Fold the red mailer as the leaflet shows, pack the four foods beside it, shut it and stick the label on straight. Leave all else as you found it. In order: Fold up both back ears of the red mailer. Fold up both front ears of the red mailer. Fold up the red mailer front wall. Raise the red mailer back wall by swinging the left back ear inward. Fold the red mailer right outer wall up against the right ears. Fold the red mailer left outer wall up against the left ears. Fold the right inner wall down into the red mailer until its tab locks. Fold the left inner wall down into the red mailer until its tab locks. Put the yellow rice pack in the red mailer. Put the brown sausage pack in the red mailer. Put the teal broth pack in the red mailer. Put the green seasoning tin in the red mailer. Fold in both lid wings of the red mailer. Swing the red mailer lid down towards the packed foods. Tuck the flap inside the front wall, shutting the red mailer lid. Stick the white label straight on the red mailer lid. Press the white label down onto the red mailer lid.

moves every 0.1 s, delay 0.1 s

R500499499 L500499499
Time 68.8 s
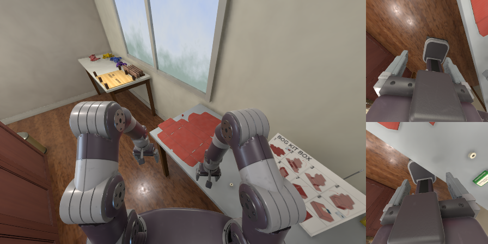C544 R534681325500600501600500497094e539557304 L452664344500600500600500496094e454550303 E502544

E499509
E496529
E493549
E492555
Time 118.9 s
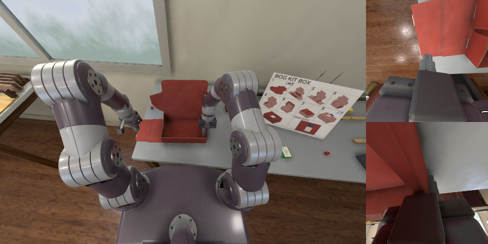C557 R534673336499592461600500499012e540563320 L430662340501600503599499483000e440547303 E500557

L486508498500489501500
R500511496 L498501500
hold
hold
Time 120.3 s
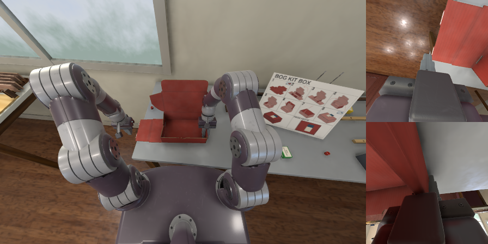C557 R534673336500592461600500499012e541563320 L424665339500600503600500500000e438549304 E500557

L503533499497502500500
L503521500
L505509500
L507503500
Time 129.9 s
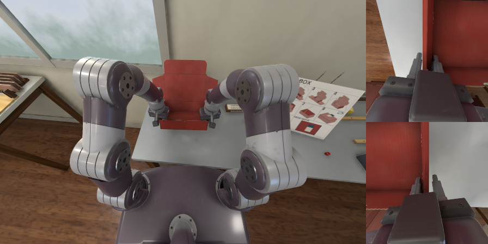C557 R535655348500600508599499515028e542545298 L472654350501600507598501480028e462544302 E500557

R501500499 L499500499
R501500498 L499500498
L499500497
hold
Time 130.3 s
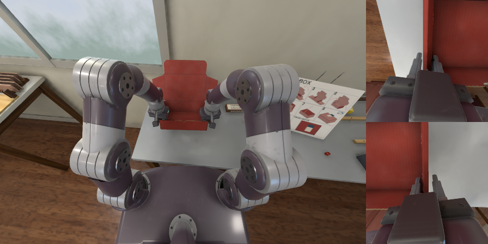C557 R535655348500600507599499515028e542545298 L471654350501600507598501480028e462544301 E500557

hold
L499499499
R501500499501495499471 L499499499500505501472
R501500500501482498500 L500500500501519502500
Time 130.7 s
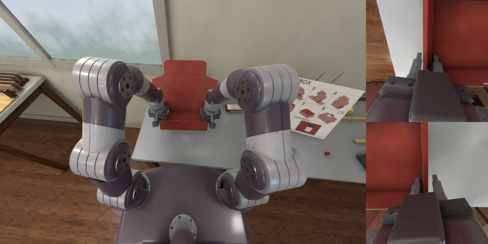C557 R535655348500600508599499517017e542545298 L471654349500600507598501478018e462544301 E500557

R501501500501468497500 L499502500501532503500
R501502500501459496500 L500502501501541503500
R501503499501459496500 L500503500501542503500
R500506499501468497500 L500506500501532502500
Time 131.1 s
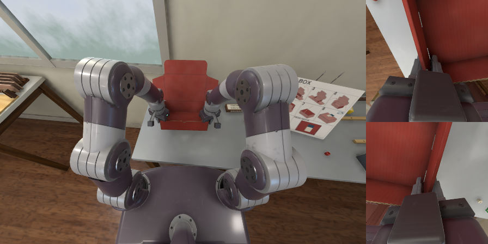C557 R535656348501600509588495547026e542546299 L471655350500600508585504448026e463544302 E500557

R500509499500476498500 L500509499
R501510499 L500510499
R501510499 L500510499
R501509498 L499509499
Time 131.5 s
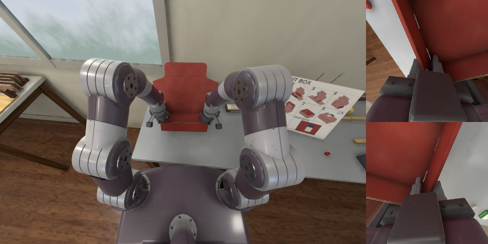C557 R535660348501600509586495551027e542548301 L472659350500600508583505444027e463547305 E500557

R500508498 L499507499
L499504499
R501499498 L500499498
R501493498 L500493499
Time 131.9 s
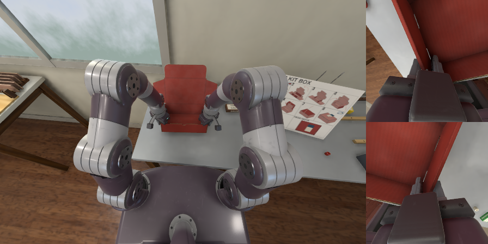C557 R535662348501600509586495551027e542549302 L471661350500600508583504444027e463547306 E500557

R501490498 L500489499
R500493498 L499492499
hold
hold
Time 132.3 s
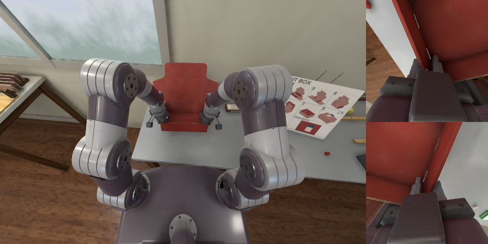C557 R535659348500600509586495551027e542547301 L471659350500600508583504444027e463546304 E500557

R501502499500495499500 L500502499501505500500
R501506498500509500500 L500505499501491499500
R501510497500517501500 L499510498500483499500
R501514496500518501500 L499514497499482499500
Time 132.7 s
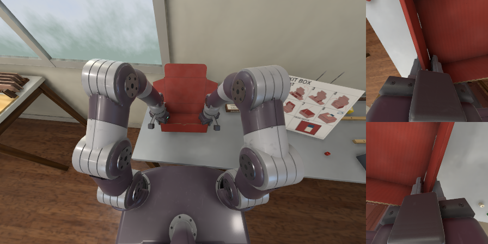C557 R535662348500600509594497535022e542549302 L471661350500600508592503460022e463547306 E500557

R501517495499516501500 L499517494498483499500
R501519494498516501500 L499518493498484499500
R501520492497514501500 L499520491497486499500
R500520492495511501500 L499520491495489499500
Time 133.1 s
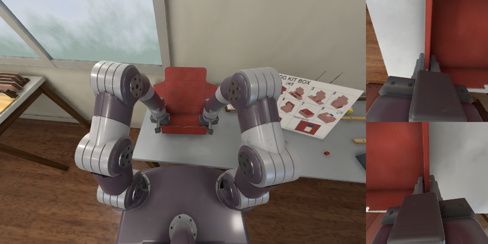C557 R535668348501599510600498507014e541552307 L471667350500599510599502488014e464551310 E500557

R501518493493508501500 L499518492493493499500
R501515494493504501500 L499515493492496500500
R501512496492501500500
R501509497 L499509496492500500500
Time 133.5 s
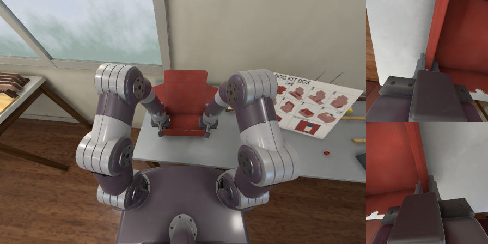C557 R535671346500599511600500497012e541553307 L471670348500599511600500497012e465552311 E500557

hold
R501507498492500500518 L499507497492500501518
hold
hold
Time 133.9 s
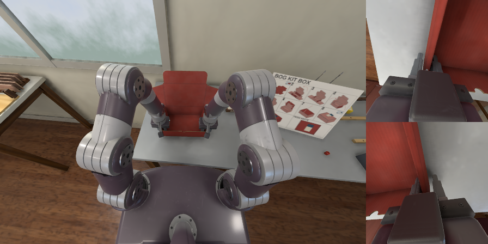C557 R535672345500600508600500497030e541554307 L471672347500600508600501497030e465552311 E500557

hold
hold
hold
L500499499499500500500
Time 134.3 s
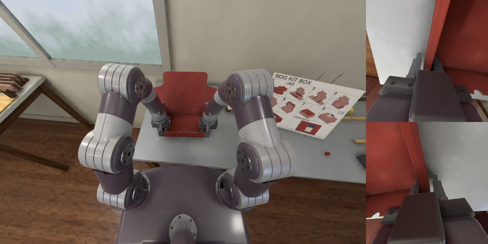C557 R535673344500600504600500497030e541555308 L471672346500600504600501497030e465553311 E500557

hold
hold
hold
R500479508502498500500 L501479508502502500500
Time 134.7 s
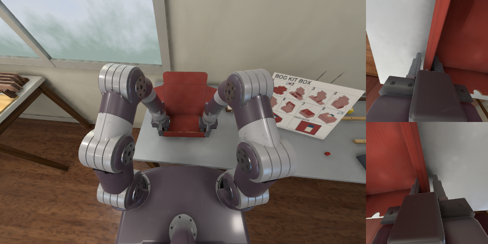C557 R535673344500600504600500497030e541555308 L471672346500600503600500497030e465554312 E500557

R500459519503495499500 L502460520503504500500
R500454529504490499500 L502454530503510500500
R500461535503483499500 L502461535503517501500
R501478525502473498500 L501478525502527502500
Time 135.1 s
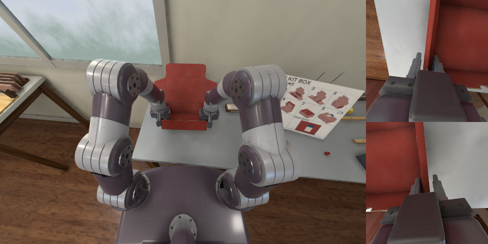C557 R535656356500600508599499512030e542548304 L472656357500600508598501483030e463547307 E500557

R501494510501466497470 L500495510501534503470
R500502500501463496500 L499502500501537503500
R500503497500464496500 L499503498501536503500
R499506497500470497500 L501505499501528503500
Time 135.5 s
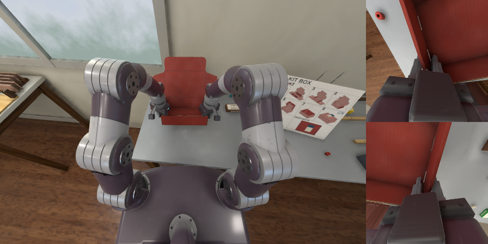C557 R535655358501600509587495549026e542549304 L472655360500600508584504446027e463548307 E500557

R499509499 L501508499501521502500
R499510499 L501510500
R499510499 L501510499
R499509498 L501509499
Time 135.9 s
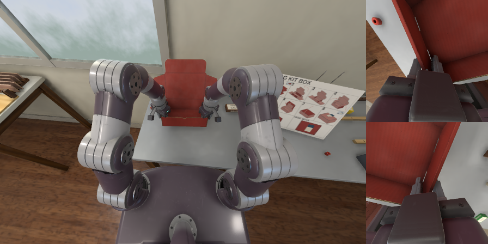C557 R535660358501600509585495552027e542551307 L472659359500600508582505443028e463550309 E500557

R499508498 L501507499
R499505498 L501504499
R499501498 L501500499
R499494498 L501494499
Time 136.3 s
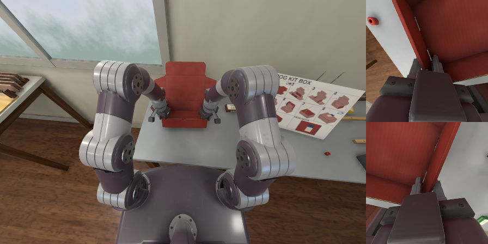C557 R535662358501600509586495551027e542552308 L472662359500600508582505443028e464551311 E500557

R499489499 L501489499
R499491499 L501491499
hold
hold
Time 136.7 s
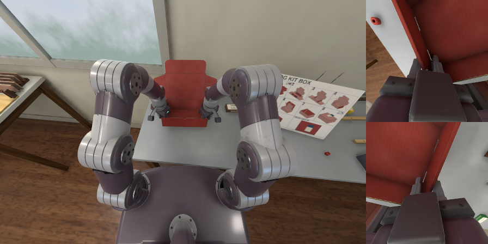C557 R535659358501600509585495552027e542550307 L472659360500600509582505443028e463550309 E500557

hold
hold
R499499498
L501498499
R498498498 L502498500
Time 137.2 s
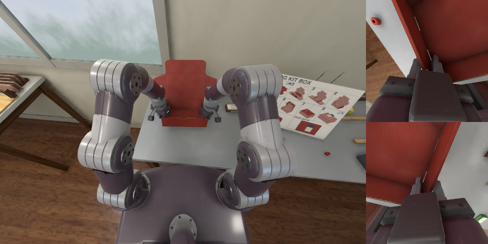C557 R535659358501600509585495552027e542550306 L472659359500600508582505443028e463550309 E500557

L502498500
hold
hold
R498503497499496500500 L502502497499503500500
